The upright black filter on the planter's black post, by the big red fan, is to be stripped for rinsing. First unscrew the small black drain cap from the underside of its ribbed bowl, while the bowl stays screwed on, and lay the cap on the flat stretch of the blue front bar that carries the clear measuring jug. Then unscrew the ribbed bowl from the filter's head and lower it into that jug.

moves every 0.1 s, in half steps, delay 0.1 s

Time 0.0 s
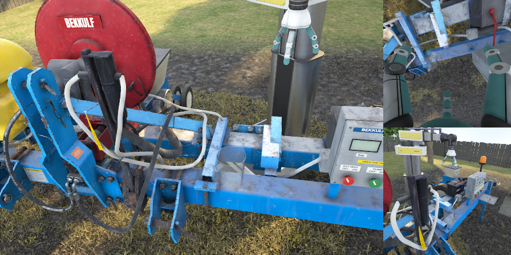C535 R583599495499600501551501414142t500418647i571541647m429541647e585537519

hold
R485500490495506502500t500504500i497498500m503498500
R459498474488514505500t500507500i494496500m506497500
R429498458480524508500t500510500i491495500m509495500
R408494447473530508500t500510500i491495500m509495500
R393490446468534510500t500509500i491495500m509495500
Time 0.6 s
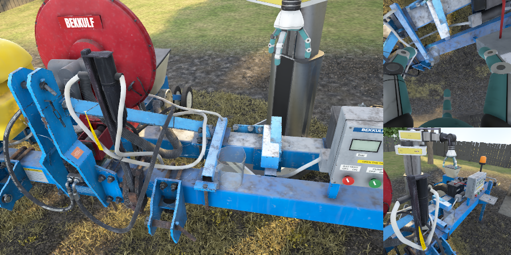C535 R572598488495599491540493408130t500427647i563536647m437537647e580537519

R389484448467536512500t500507500i491495500m509495500
R389480453468534510500t500505500i491495500m509495500
R389478457468532510500t500505500i491495500m509495500
R386474463468532510500t500506500i491495500m509494500
R386470467468530510500t500507500i491495500m509494500
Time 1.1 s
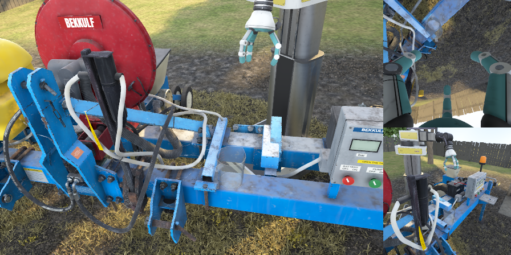C535 R540593473478591464510465407100t500438647i549528647m451528647e560537520

R386466472468530510500t500508500i490494500m509494500
R383462477468528510500t500508500i490494500m510495500
R385460482466526509500t500508500i490494500m510494500
R385456487466526509500t500508500i490494500m511494500
R386454494466526509500t500508500i490494500m511494500
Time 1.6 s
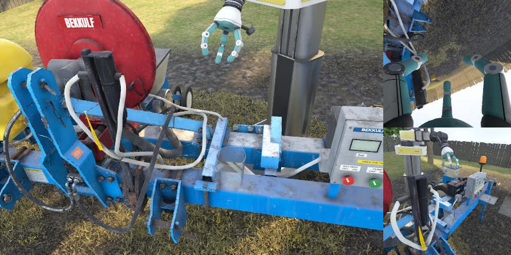C535 R509583467461575446492439421071t500450647i535520647m465520647e543537523

R388450498466524509500t500509500i490494500m511494500
R389448505466522509500t500510500i495497500m505497500
R390446507466520509500t500511500i495497500m504498500
R391444513465520511500t500512500
R393440518465518511500t500502499i497498499m504498499
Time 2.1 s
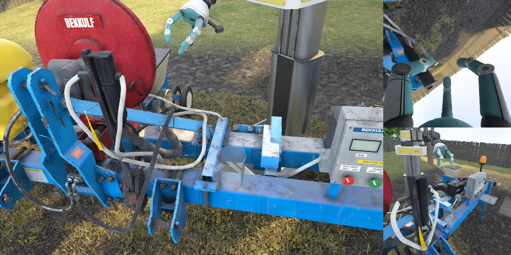C535 R479569467444552436484417446046t500465647i525515647m474515647e526537528

R395438524465518511500t500511496i485491493m516491493
R396436529465516511500t500503500i500500499m500499500
R400436535463514510500t500504500i496498499m504498499
R403434542465512511500t500511497i490495496m509494496
R415438541468510510500t500500501i505503502m495503502
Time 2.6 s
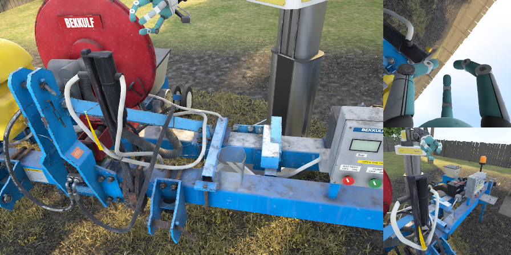C535 R455554474433528432486404475033t500472646i520511645m480511645e513537535

R432448534473506508500m493504502
R457466522483504507500
R480482512
hold
hold
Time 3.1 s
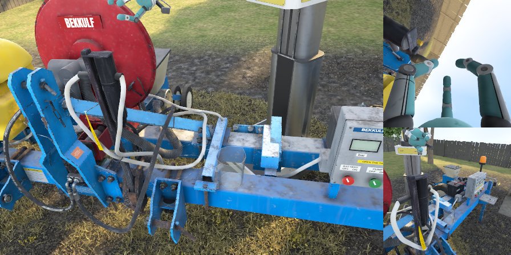C535 R442545480429512431491401492040t500472647i524514647m476514646e502537541

R500500500
R500502500
R500506500e500506500
R500514500e500514500
R500522500e500522500
R500528500e500530500
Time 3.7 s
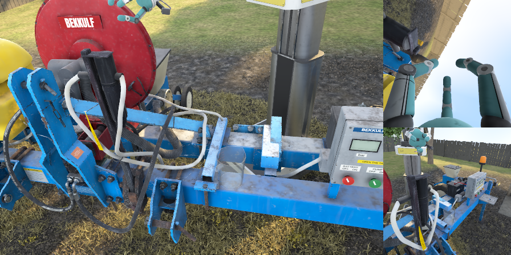C535 R442546480429513431491401491041t500472647i525514647m476514647e502538541

R500534500e500536500
R500542500e500540500
R500548500e500544500
R500554500e500546500
R500556500e500546500
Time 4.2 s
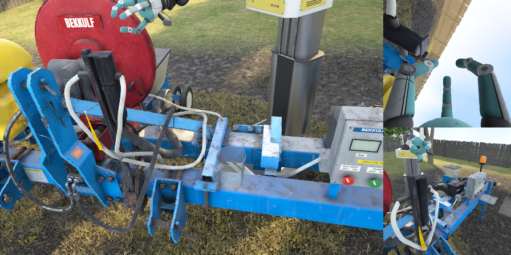C535 R442556480429513431491401491041t500472647i525514647m476514647e502548541

R500554500e500546500
R500552500e500546500
R500552500e500546500
R500550500e500546500
R500552500e500546500
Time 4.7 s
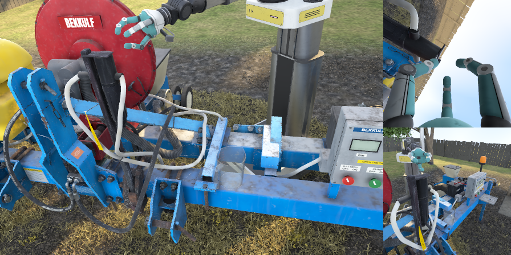C535 R442571480429514431490401490041t500472647i525514647m476514647e502563541

R500550500e500546500
R500550500e500546500
R500550500e500546500
R500552500e500546500
R500552500e500546500
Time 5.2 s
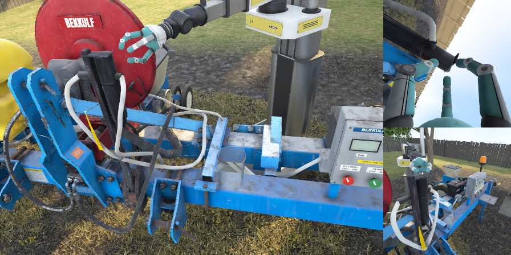C535 R442582480429514431490401490041t500472647i525514647m476514647e502573541

R500548500e500546500
R500548500e500546500
R500550500e500546500
R500552500e500546500
R500552500e500546500
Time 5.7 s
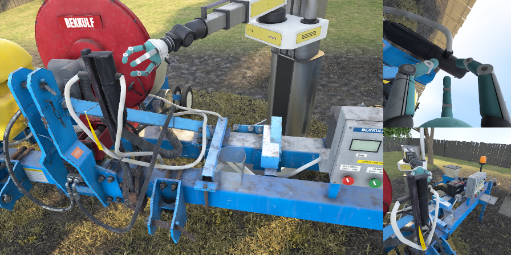C535 R442594480429514431490401490041t500472647i525514647m476514647e502586541

R500552500e500546500
R500552500e500546500
R500550500e500546500
R499550502e500546500
R499550502e502546501
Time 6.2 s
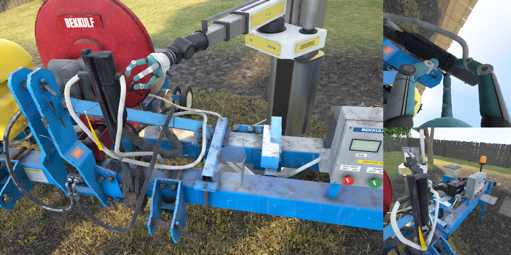C535 R442607480429514431490401490041t500472647i525514647m476514647e502598541

R500552500e500546500
R500550500e500546500
R500548500e500546500
R500550500e500546500
R500550500e500546500
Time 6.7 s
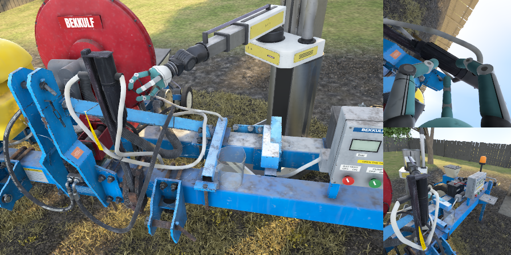C535 R442619480429514431490401490041t500472647i525514647m476514647e502611541

R500550500e500546500
R502550501e502546501
R502550501e500546500
R500548500e500546500
R498542499e500546500
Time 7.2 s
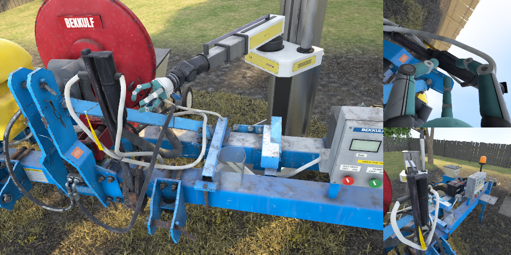C535 R442632480429514431490401490041t500472647i525514647m476514647e502623541

R500534500e500542500
R500526500e502530501
R500518500e500520500
R500512500e500512500
hold
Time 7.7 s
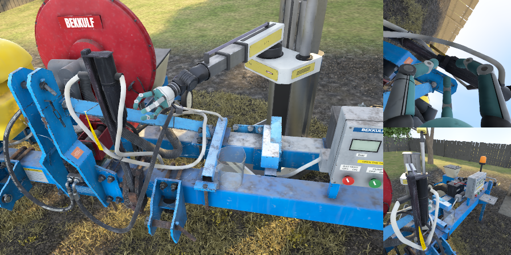C535 R442640480429512431491401491041t500472647i525514647m476514647e502633541

hold
R497500501
R484512505505500496500
R469522506506500492500
R454528496509496491500
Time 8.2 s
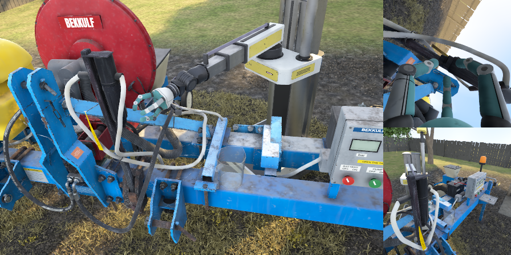C535 R440642480429515432489401489041t500472647i525514647m476514647e501633541

R448528484509492491500
R450522474506488492500
R458512469505488496500
R466504471503490499500
R476502474500494500500
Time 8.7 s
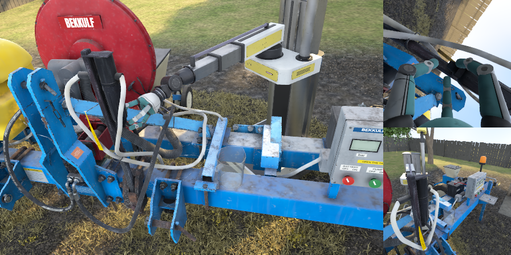C535 R428648475436524427484403482041t500472647i525514647m476514647e487633538

R483498482500496500500
R489498487
R492500494500498500500
hold
R498500499
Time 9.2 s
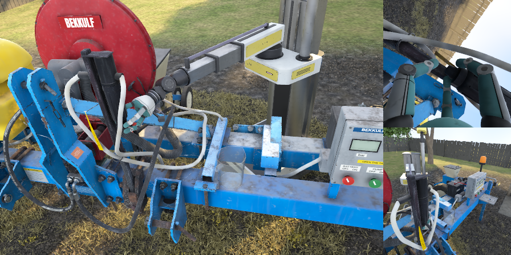C535 R425647471438524425485403482040t500472647i525514647m476514646e481633535

hold
Rt500502500i499500500m500500501
Rt500506500i496498500m503498501
R499500497t500509500i493496500m506497501
R501500498500502500500t500511500i491494500m508495500
R501500498t500506500i494496500m505497500
R500500500500502500500t500505500i495497500m501499500
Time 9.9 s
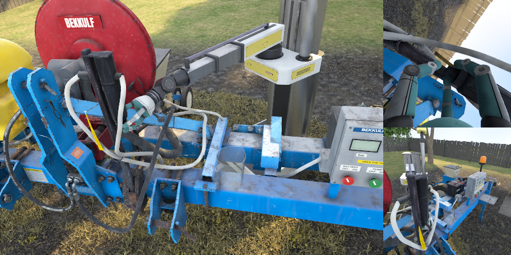C535 R425647471437524426485403482025t500482647i519511647m481511647e481633534

R500500500500502500500t500505497i493496496m508496496
R501500498500504500500t500512493i483491490m518490490
R501500498500504500500t500517489i475486483m527485483
R503502499500506500500t500516490i473486481m529485480
R504502500500512500500t500518488i468484475m534483474
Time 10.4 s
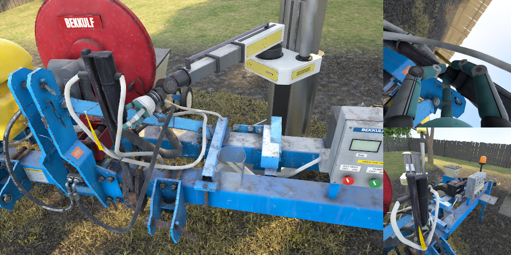C535 R424647470435523428484403483014t500491642i517507646m483507646e482633533

R505502498500516500500t500517490
R505502498500518500500t500516490i468485476m533484475
R508502497501520498500i468485477
R508502497501522498500
R506502497500526500500
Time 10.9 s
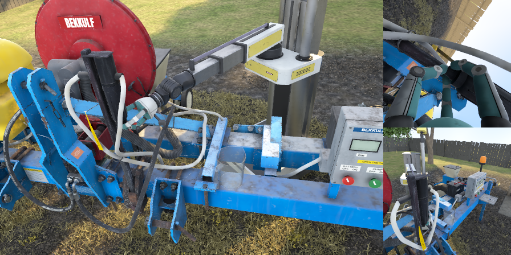C535 R424648470426524437482403484012t500493642i516507645m484508646e487633528

R506502497500530500500
R507502495500536500500t500514491i469486478m533482474
R508502493500542500500
R508500493500544500500
R507500490498544499500t500512492i469487479
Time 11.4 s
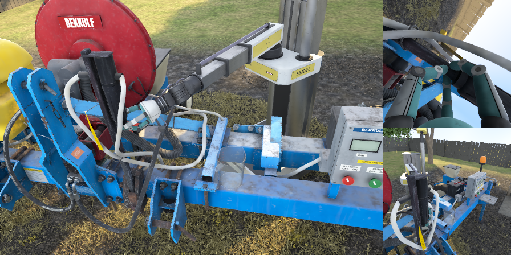C535 R424648470411524461478403490011t500494641i515506644m484509646e494633515

R507500490498544499500
R507500490500544500500i470488480m532483475
R507502490500542500500
R506502489500540500500
R506502489500534500500t500511493i469489480
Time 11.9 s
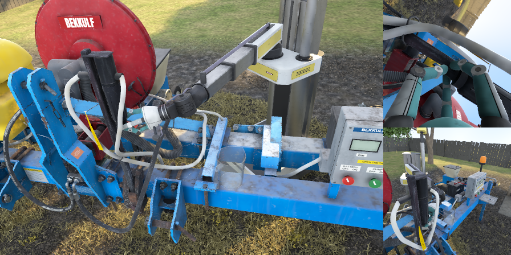C535 R425648470403524500476403500011t500494641i516506645m484508646e497633489

R506502492500524500500
hold
hold
Ri469490480
R506502494
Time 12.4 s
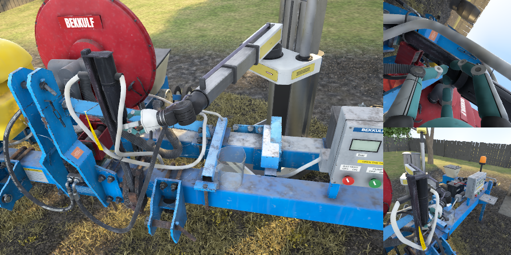C535 R425648469404524514476403504011t500494641i516507645m484508646e496633483

R507502495t500506497i482493491m519490489
R508502497t500501499i498499499m502499499
R510502498500498500500t500499500i501500500m499500500
R507502499500496500500
R506500501500490500500t500499500i500500499m500500499
R503500504500478500500t500498500
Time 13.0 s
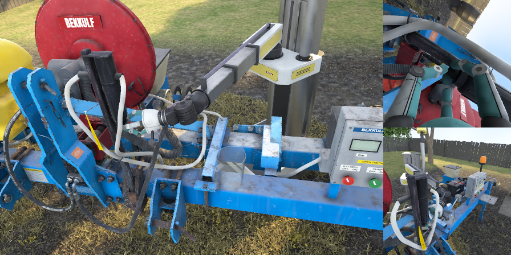C535 R426648469403524510476403503015t500493642i517507645m481509647e498633485

R502500505500464500500t500495500i503503500m498503499
R499500511500450500500t500486503i507506501m495506500
R496500512500442500500t500484504i508507501m493507500
R496498512500440500500t500486504i506505501
R498498508499444502500t500492502i502502501m498501500
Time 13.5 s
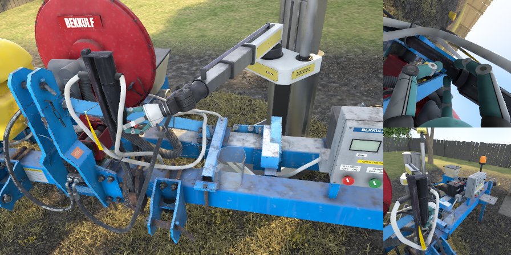C535 R426648470408525469477403492038t500477645i524513646m474515646e496633510

R499498506499452502500t500495501m501500500
R498498504500460500500m502499500
R498498504500466500500
R496498503500472500500
R496498503500476500500
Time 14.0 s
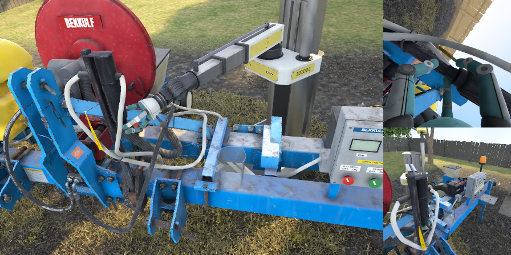C535 R425648471424524439481403485040t500472646i525514647m475514646e488633527

R497500501500480500500
R496500503500480500500
R498500504500482500500
R499500502500482500500
R500500500500488500500
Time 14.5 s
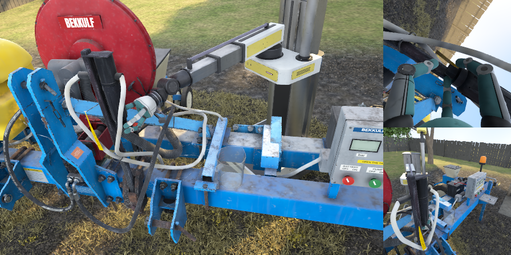C535 R425648471435524428484403482040t500472646i525514647m476514646e483633533

hold
R501500498500498500500
hold
hold
Ri499500500
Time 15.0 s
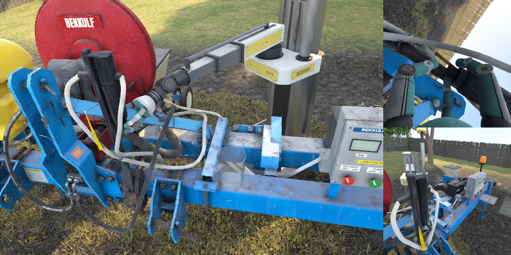C535 R425648471438524425485403482040t500472646i524514647m476514646e481633534

Rt500503500i496498500m503498500
Rt500506500i493497500m506496500
R500500500500502500500t500509500i491495500m508495500
R500500500500504500500t500510500i495498500m509495500
R503500499500506500500t500504500i495497500m500501500
R503500499500506500500t500504500i499500499m499501499
R501500498500508500500t500501499i495497497m506497497
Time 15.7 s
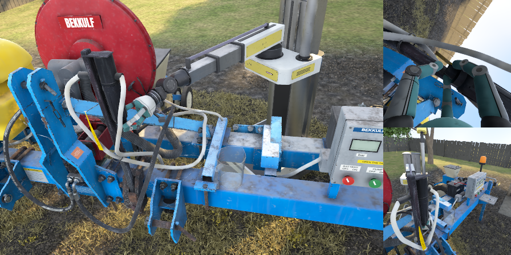C535 R425648471436524427484403482024t500482646i518510647m481511648e482633534

R501500498500512500500t500506497i489494494m514492494
R503500499500516500500t500511494i482490490m520489490
R504502497500518500500t500513493i479489488m523487487
R505502498500520500500t500509496m522488488
R505504498501524498500t500505498
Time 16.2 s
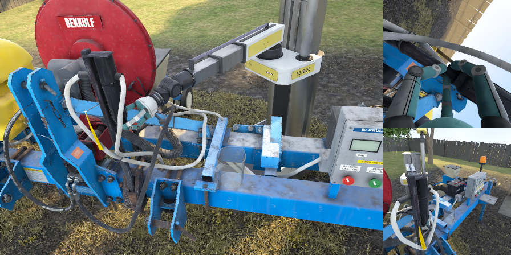C535 R425648470428524435482403484015t500491642i515507646m482509646e486633529

R506504497501528498500t500504498m523489488
R506504497501536498500
R506504494500546500500i481491489m523488487
R504502493500552500500
R505502491500556500500i481492489
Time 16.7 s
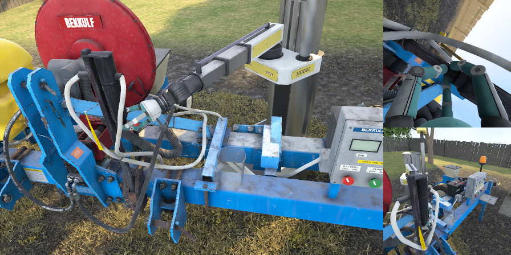C535 R425648470411524462478403491013t500492642i515506645m482510647e496633511

R505504491501558498500
R503504490501558498500i480493489
R504504493501550498500
R503504495501540498500i480494489
R504504497501524498500
